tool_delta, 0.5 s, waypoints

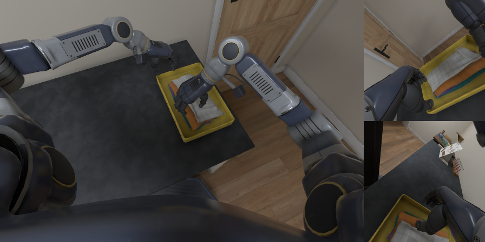R 39 512 297, 3 100 1, -93 3 -36, 50, tips 14 14 124, 21 79 125, 4 80 125, -13 80 122, -28 82 109. L -66 512 478, 5 100 2, -91 5 -41, 50, tips 15 -14 124, 21 -79 125, 4 -80 126, -13 -80 121, -28 -82 110. Base. Head 6 64. Camera 653, 0 90 43, 100 0 0

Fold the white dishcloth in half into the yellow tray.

R542469459497500524515t500492500i500507500m500507500r500508500l500506500 L529555453494500491514t500507500i500493500m500493500r500493500l500495499 B500500500 E500500
